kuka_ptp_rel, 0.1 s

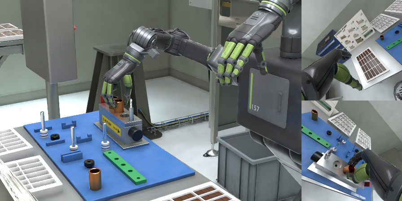R joints 133 84 -114 125 79 -76 44, 413 -346 124, 0 -1 -100, 100 -3 0, 24, tips 16 25 124, 24 64 125, 6 65 126, -10 43 56, -22 41 51. L joints -3 137 47 108 122 -77 47, 371 208 343, 0 0 -100, -100 0 0, 96, tips 15 12 123, 21 -106 124, 4 -106 125, -13 -107 122, -28 -104 102. Torso joints 360. Base. Camera 1031 991 625, -46 -83 -32, -87 49 -1

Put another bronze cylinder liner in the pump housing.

R: PTP_REL {A1 -0.34, A2 0.19, A3 -0.16, A4 0.10, A5 -0.37, A6 0.34, A7 0.01}
R: GRIP(9.5)
R: SET_thumb({thumb_x -0.9, thumb_y -0.2, thumb_z -0.8})
